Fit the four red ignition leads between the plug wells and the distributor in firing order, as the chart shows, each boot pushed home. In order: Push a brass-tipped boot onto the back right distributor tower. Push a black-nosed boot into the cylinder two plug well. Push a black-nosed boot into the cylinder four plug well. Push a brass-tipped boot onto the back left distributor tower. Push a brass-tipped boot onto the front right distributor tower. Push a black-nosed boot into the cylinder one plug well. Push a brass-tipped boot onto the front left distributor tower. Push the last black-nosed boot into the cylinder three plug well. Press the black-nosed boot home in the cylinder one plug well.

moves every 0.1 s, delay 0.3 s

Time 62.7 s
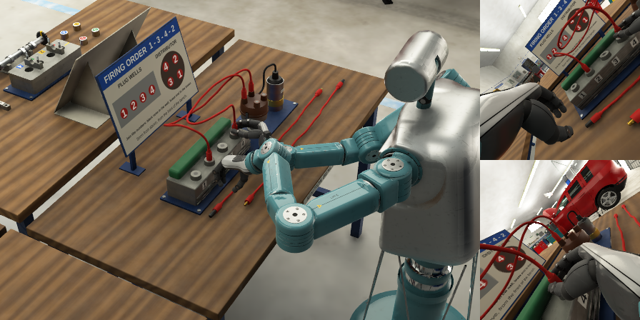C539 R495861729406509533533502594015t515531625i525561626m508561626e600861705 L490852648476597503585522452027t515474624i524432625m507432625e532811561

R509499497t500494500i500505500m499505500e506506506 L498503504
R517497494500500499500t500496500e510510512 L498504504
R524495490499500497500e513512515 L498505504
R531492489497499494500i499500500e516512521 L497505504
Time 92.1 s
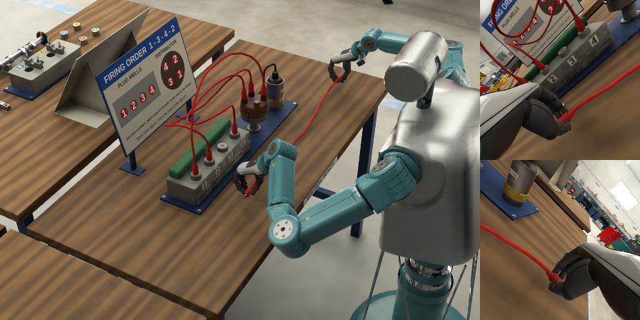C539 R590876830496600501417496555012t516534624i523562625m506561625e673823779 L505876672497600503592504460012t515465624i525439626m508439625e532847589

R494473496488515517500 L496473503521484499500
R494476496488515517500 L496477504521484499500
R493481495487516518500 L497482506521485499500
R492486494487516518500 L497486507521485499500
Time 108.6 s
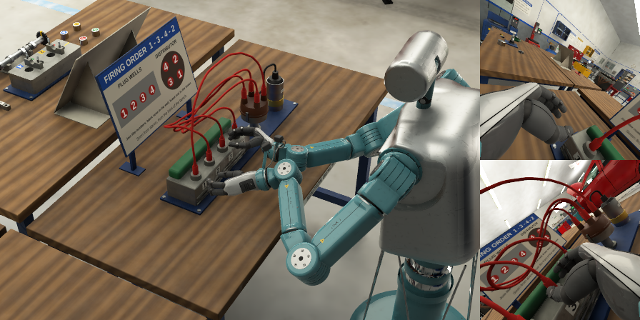C539 R492860712400507496496501600028t515525624i524568625m506568625e605864717 L481849651435536566569492572027t515474624i524432625m506432626e542852570

R538487505497500495500e520511515 L483512523505500508500e515523531
R536487512e522509518 L484508518503500506500e511515526
R533489516e522507519 L486505513502500504500e509510522
R529490516500500500500 L489503510502500502500e508509519
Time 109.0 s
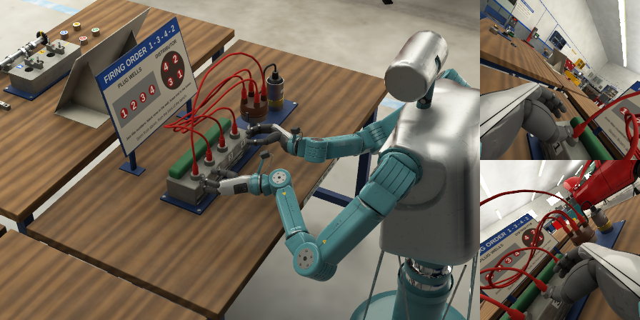C539 R506856709402517495496507600027t515526624i524568625m506568625e611867724 L475857665430516569570498571027t515474624i524432625m506432626e549865584

R524492514 L490502509e507507519
R519494511 L490502509e506505519
R514496508 L491501509
R509497506 L492501508
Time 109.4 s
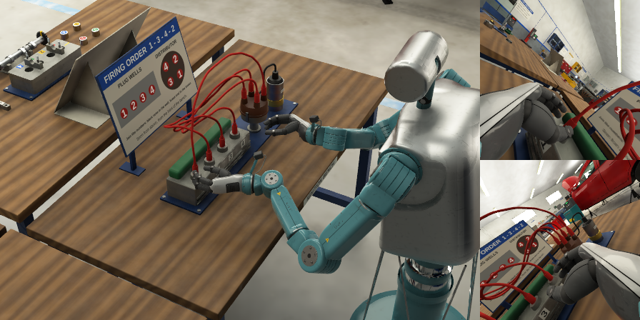C539 R522850716402519495496508600027t515526624i524568625m506568625e620871732 L469860672429509570570500571027t515474624i524432625m506432626e553870594

R504498503
hold
L500500500
hold
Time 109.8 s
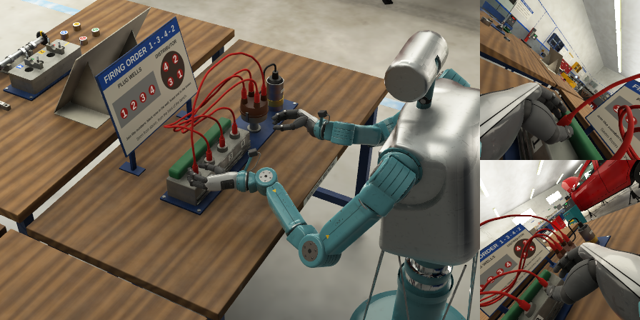C539 R528849719402519495496508600027t515526624i524568625m506568625e625871736 L465860676429509570570500571027t515474624i524432625m506432626e553871601

Lt500497500i500502500m500503500
L499500500t500495500i500504500m500506500
hold
Lt500496500i500504500m500506499
Lt500501500i500504500m500506499
Li500504500m500505500
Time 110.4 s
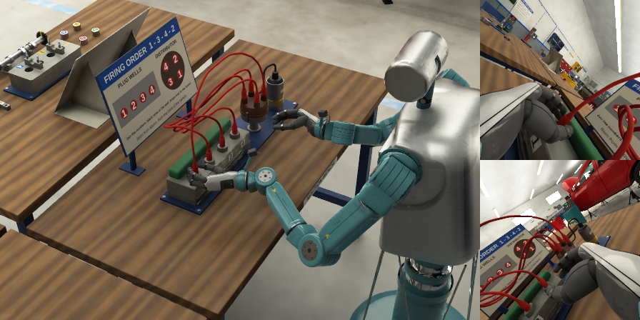C539 R528849719402519495496508600027t515526624i524568625m506568625e625871736 L465860676429509570570500571023t515472624i524434625m506435626e553871601

Li500504500m501500500
L500500501i500504500m500499500
L500500501i500504500
Lt500498500i499500500m500502500
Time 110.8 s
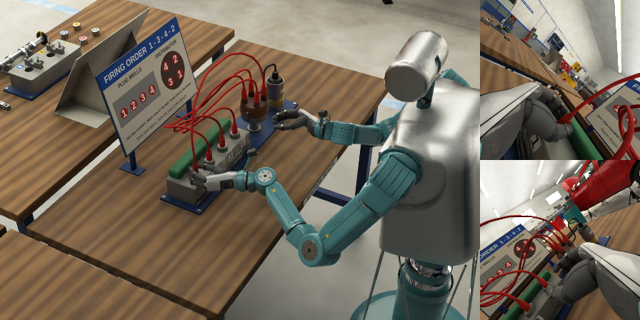C539 R528849719402519495496508600027t515526624i524568625m506568625e625871736 L464860676429509570570500571017t515471624i524438625m506440626e553871601

Lt501487496i499505498m500507497
Lt502475491i498510495m499512494
Lt503469487i498515494m499515492
hold
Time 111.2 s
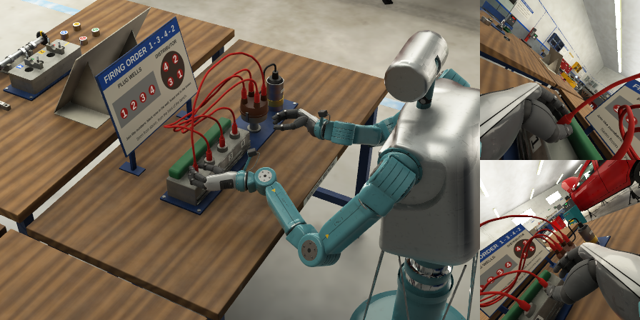C539 R528848719402519495496508600027t515526624i524568625m506568625e625871736 L464860676429509570570500571016t515471624i524441626m506440626e553871601

Lm499515493
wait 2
L500503500
L500506500
L500509500
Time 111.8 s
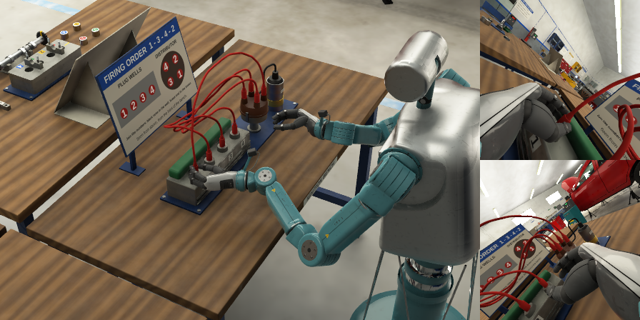C539 R528848719402519495496508600027t515526624i524568625m506568625e625871736 L464860676429509570570500571011t515468624i525442625m506441625e553871601

R500501500 L500512500e507505504
L500514500e510507505
L500516500e509506505
hold
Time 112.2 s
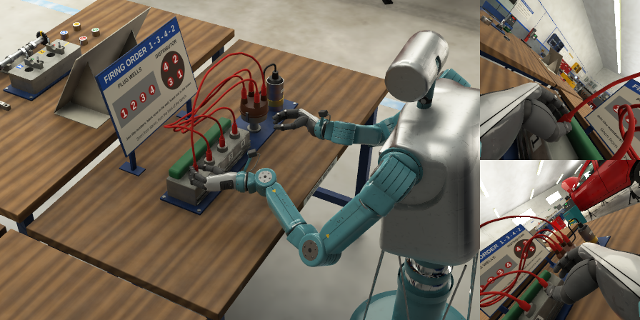C539 R528848719402519495496508600027t515526624i524568625m506568625e625871736 L464861676429508570570500571011t516468624i525442625m506441625e554871602

hold
hold
L500510500
L500505500
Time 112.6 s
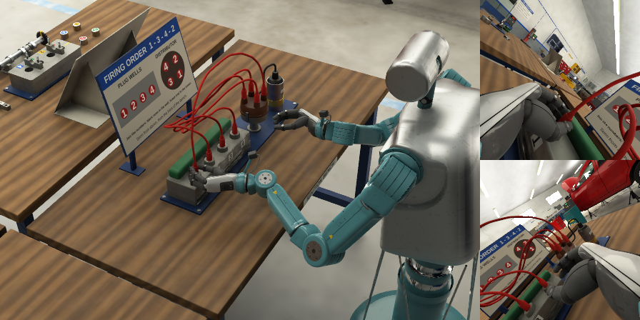C539 R528848719402519495496508600027t515526624i524568625m506568625e625871736 L464861676429507570570500571011t518468624i525441625m507441625e556873603

L500501500
L500497500
L500497500
hold
Lt504471487i496514494
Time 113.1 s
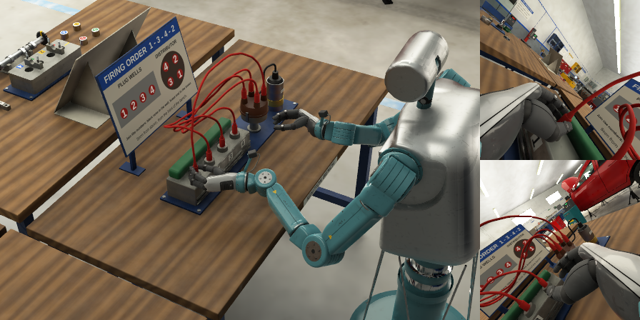C539 R528849719402519495496508600027t515526624i524568625m506568625e625871736 L465861676429508570570500571011t517468624i525441625m506441625e556873603

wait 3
L500498500
L499498500
hold
hold
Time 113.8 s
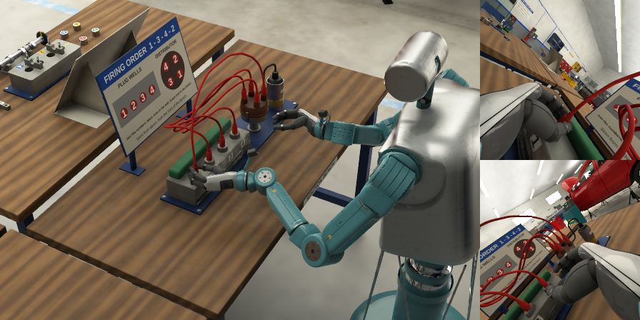C539 R528849719402519495496508600027t515526624i524568625m506568625e625871736 L464860676429509570570500571011t516468623i523441625m506441625e556873603

L500499500t504474490i498513495m499513493
L500500500t502487496i499506498m500506497
Lt500501500i500499500m501500500
Lm501499500
Lt500501500i500498500m500498500
L501500499t500501500i500498500m499498500
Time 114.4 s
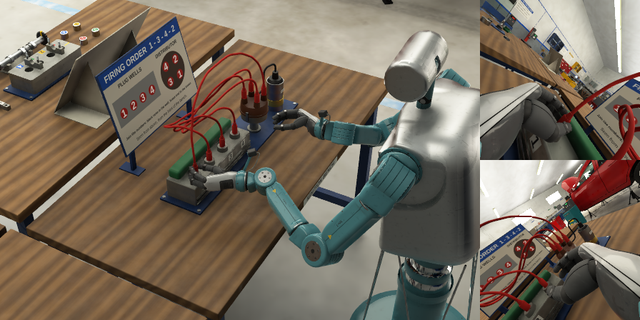C539 R528849719402519495496508600027t515526624i524568625m506568625e625871736 L464860676429509570570500571012t516468624i523441625m506441625e556873603

L504500496t501503500i500496500m499496500
L508499491t500506500i500494500m500493500
L515497486499500499500t500504500
L521495482498500498500t500501500e508504479
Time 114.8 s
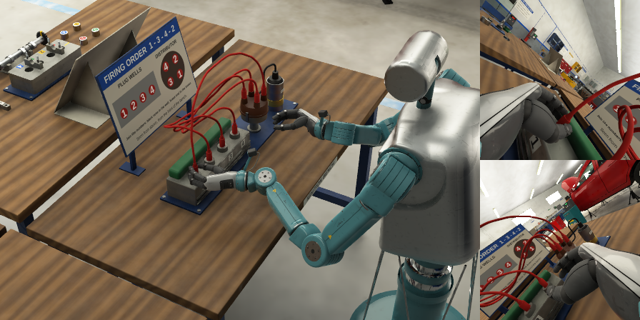C539 R528849719402519495496508600027t515526624i524568625m506568625e625871736 L464860676429509570570500571017t515470624i523439625m506439626e556873603

L527492479497500494500i501498500e507503476
L529488475495500492500e506501475
L524486468495500493500e505498470
L517485460497500495500e504494465
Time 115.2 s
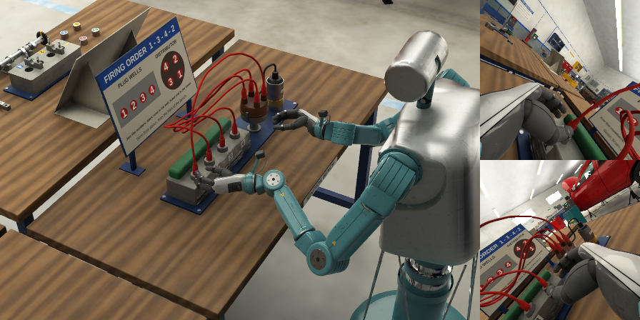C539 R528849719402519495496508600027t515526624i524568625m506568625e625871736 L472858669429512570570499571027t515475624i523433625m506432626e559874597

L509486457499500497500e504491461
L504488459e504488461
L501490465e504488466
L500492472e505489473
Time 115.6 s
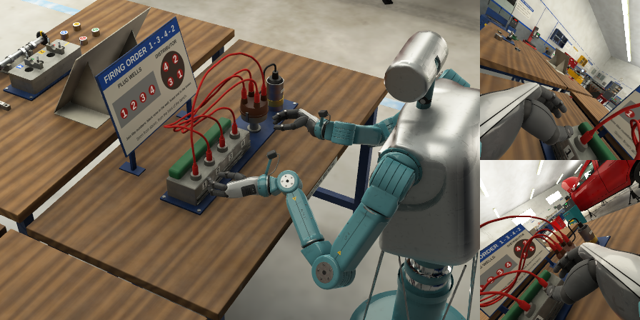C539 R528849719402519495496508600027t515526624i524568625m506568625e625872736 L482853654431522569570496571027t515474624i524432625m506432626e561874584

L500494479e504491481
L500496486e503493487
L500498494
L500499498
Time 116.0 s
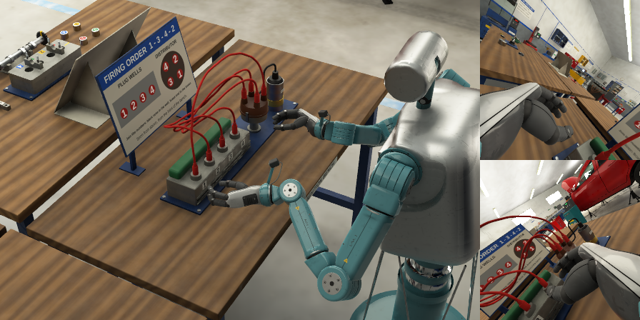C539 R528849719402519495496508600027t515526624i524568625m506568625e625872736 L482849641431523569570496571027t515474624i524432625m506432626e564869569

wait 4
L500501501
L500502501
hold
hold
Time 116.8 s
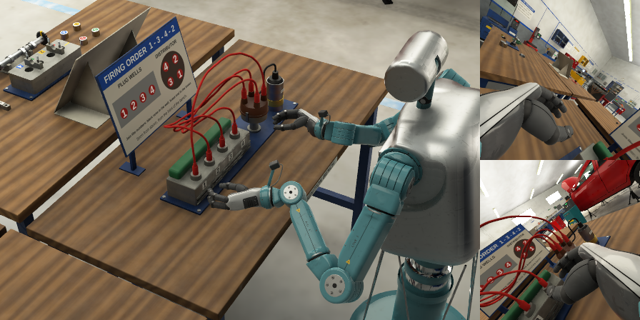C539 R528849719402519495496508600027t515526624i524568625m506568625e625871736 L482848638431523569570496571027t515474624i524432625m506432626e564867565

hold
hold
hold
hold
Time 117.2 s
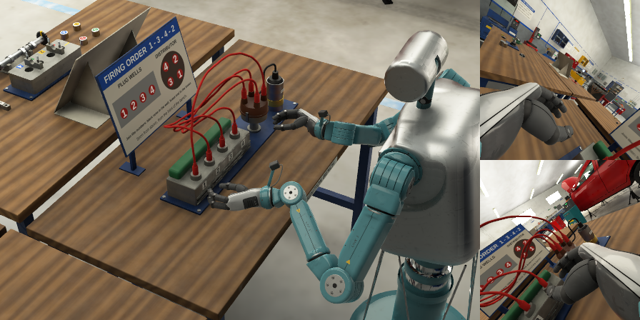C539 R528849719402519495496508600027t515526624i524568625m506568625e625871736 L482848638431523569570496571027t515474624i524432625m506432626e565867565

hold
hold
hold
hold
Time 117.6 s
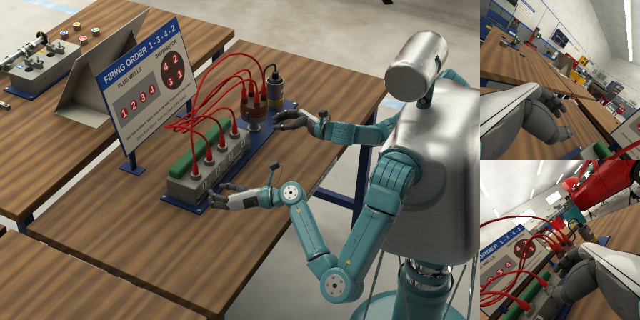C539 R528849719402519495496508600027t515526624i524568625m506568625e625871736 L482848638431523569570496571027t515474624i524432625m506432626e565867565

hold
hold
hold
hold
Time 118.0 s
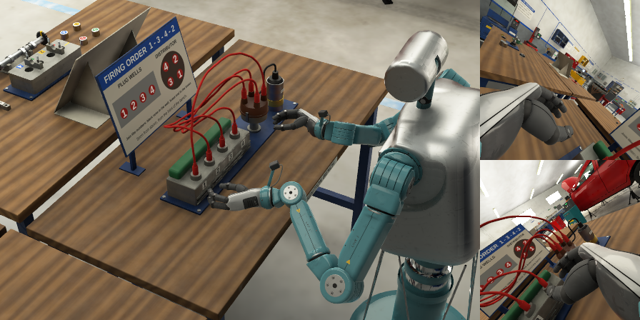C539 R528849719402519495496508600027t515526624i524568625m506568625e625871736 L482848638431523569570496571027t515474624i524432625m506432626e565867565

done
